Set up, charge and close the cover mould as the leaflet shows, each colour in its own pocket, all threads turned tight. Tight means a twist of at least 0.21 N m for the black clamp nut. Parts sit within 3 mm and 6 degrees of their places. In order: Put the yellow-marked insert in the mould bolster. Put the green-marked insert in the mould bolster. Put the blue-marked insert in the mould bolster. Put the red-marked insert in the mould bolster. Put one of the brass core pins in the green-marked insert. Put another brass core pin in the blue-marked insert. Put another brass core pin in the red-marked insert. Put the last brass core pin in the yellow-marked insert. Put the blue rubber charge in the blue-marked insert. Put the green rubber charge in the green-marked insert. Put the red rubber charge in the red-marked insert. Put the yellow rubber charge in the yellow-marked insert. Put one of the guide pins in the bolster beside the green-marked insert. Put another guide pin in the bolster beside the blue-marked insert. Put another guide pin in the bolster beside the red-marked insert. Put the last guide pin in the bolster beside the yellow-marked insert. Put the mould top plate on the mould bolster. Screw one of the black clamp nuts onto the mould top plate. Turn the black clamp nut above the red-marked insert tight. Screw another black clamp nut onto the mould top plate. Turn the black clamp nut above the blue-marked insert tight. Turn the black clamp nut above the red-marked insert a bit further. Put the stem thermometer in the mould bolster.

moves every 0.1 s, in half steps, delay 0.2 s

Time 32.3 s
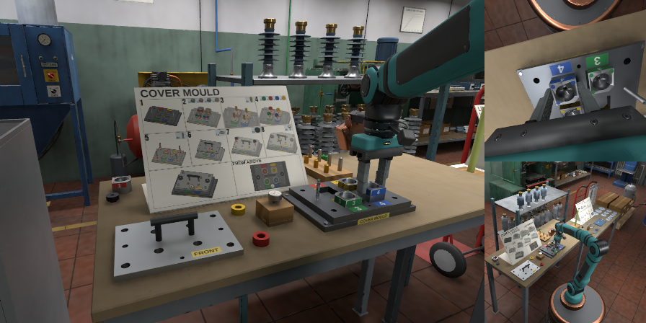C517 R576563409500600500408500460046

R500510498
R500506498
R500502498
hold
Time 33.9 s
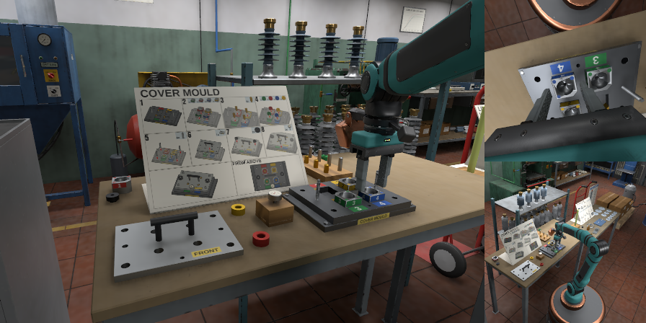C517 R575557409500600500408500460055

R500440498
R500462498
hold
hold
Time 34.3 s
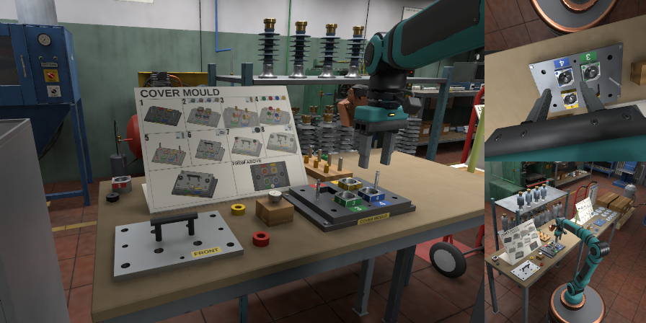C517 R575545408500600500408500460055

hold
hold
B500502498
B499507495
B498512491
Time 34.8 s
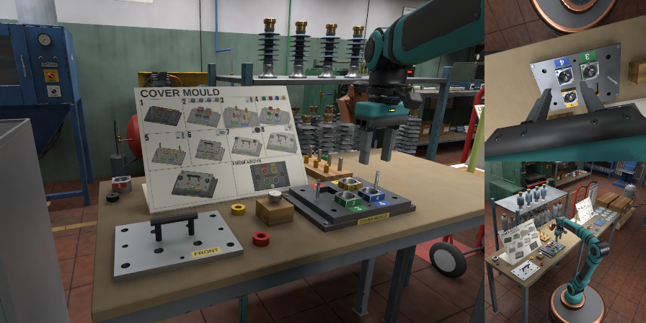C517 R576545408500600500408500460055

B497516488
B497521484
B496526481
B496531477
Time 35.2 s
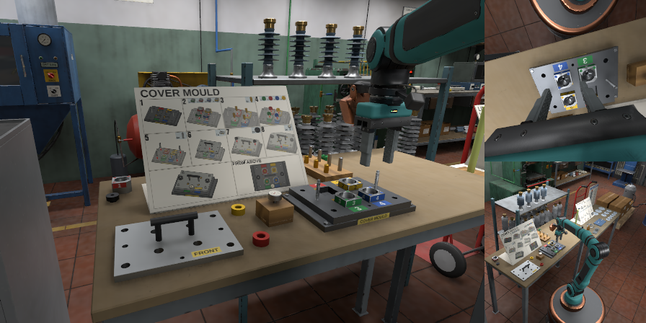C517 R575545404500600500407500464055

B495535474
B494539471
B494543468
B494547465
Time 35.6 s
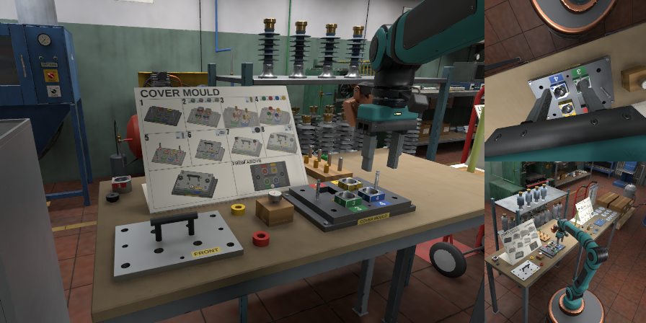C517 R572545394500600500404500471055

B494551462
B493554459
B492558457
B492561455
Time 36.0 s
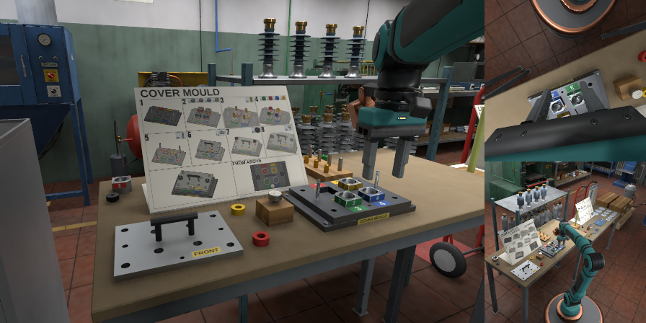C517 R567545379500600500402500482055

B492563452
B492566450
B492568449
B492570448
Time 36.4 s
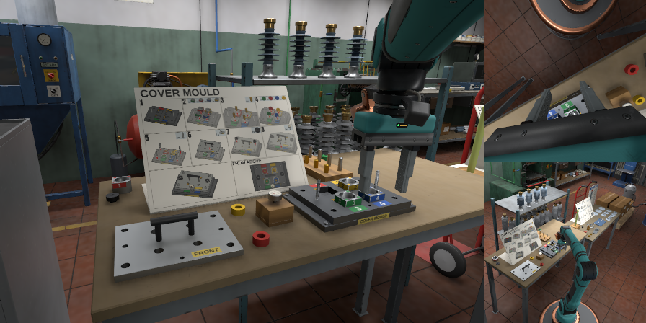C517 R559545362500600500400500496055

B492572447
B492573446
B491574445
B491574444
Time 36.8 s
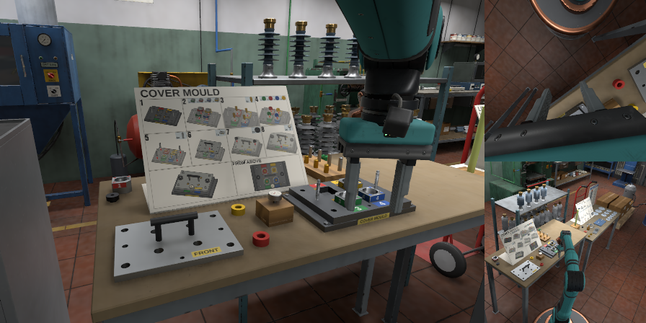C517 R546545345500600500401500512055

B492575443
B492575444
B491575444
B491574445
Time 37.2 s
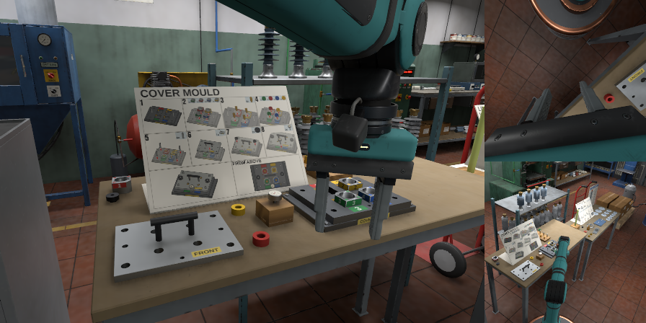C517 R532545330500600500404500527055

B492573445
B492572446
B492571447
B492569449
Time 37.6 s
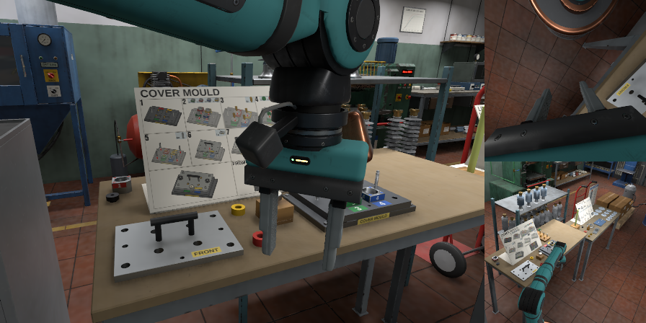C517 R512545316500600500410500544055

B492566451
B492564452
R500498498 B492561454
B493558456
